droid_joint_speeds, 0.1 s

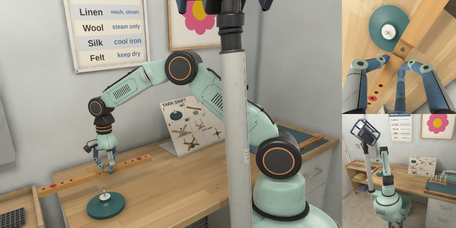R joints -38 38 77 -1 60 39, 450 374 124, -4 5 -100, 100 0 -4, 19, tips 0 -30 146, 5 9 142, -6 9 141. Torso joints 284. Base. Camera -417 596 618, 81 -49 -31, -53 -85 -4

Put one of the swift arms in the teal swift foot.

[-0.11, -0.14, 0.39, -0.02, -0.25, 0.13, 0.98, 0.000, 0.000, 0.000, 0.000, 0.000, 0.000, 0.000, 0.000, 0.000, 0.000, 0.000, 0.000, 0.00]
